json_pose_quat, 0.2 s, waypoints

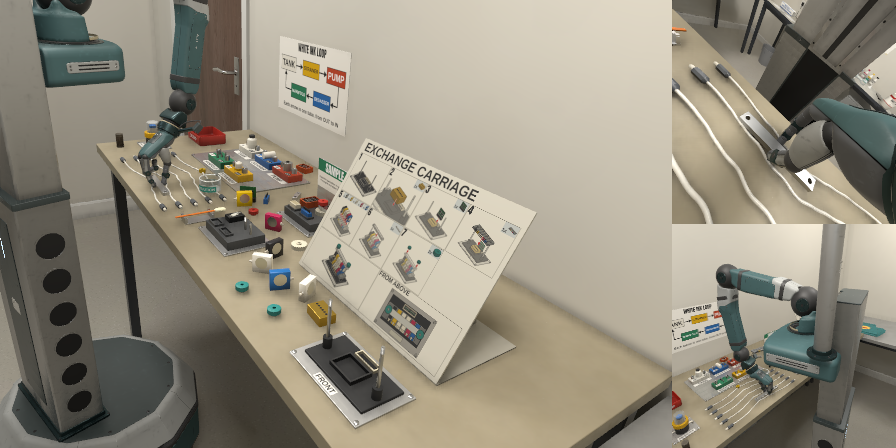R 243 -2 9, -1 -13 -99, -100 6 0, 6, tips 18 32 124, 16 59 125, 7 45 63. Base. Camera -451 -1252 541, 69 58 -42, 67 -74 7
{"arm": {"position": [0.243, -0.002, 0.009], "rotation": [0.047, 0.683, -0.727, 0.044], "gripper": 0.006, "thumb": [0.018, 0.032, 0.124], "index": [0.016, 0.059, 0.125], "middle": [0.007, 0.045, 0.063]}, "base": [0.000, 0.000, 0.000]}

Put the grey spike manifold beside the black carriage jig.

{"arm": {"position": [0.243, -0.002, 0.008], "rotation": [0.048, 0.683, -0.728, 0.043], "gripper": 0.005, "thumb": [0.019, 0.030, 0.124], "index": [0.016, 0.060, 0.125]}, "base": [0.000, 0.000, 0.001]}
